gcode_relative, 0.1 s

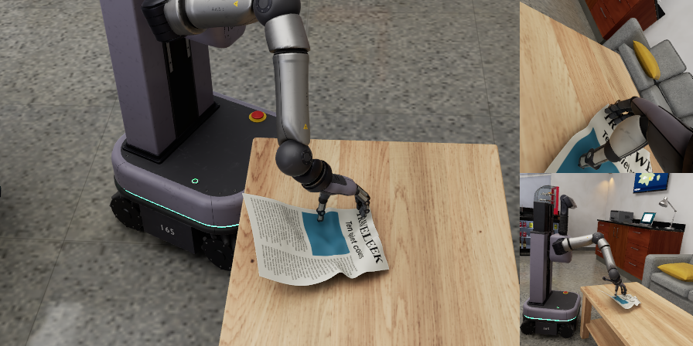R 529 -250 450, 5 -4 -100, 66 75 0, 73, tips 12 -4 105, 17 82 105, 3 82 105, -11 80 103. Camera 1108 -1379 1699, -42 61 -67, 85 53 -5

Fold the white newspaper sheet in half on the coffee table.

G91 G1 X-0.1 Y-0.1 Z7.1 A0.0 B0.0 C0.0 S77.9
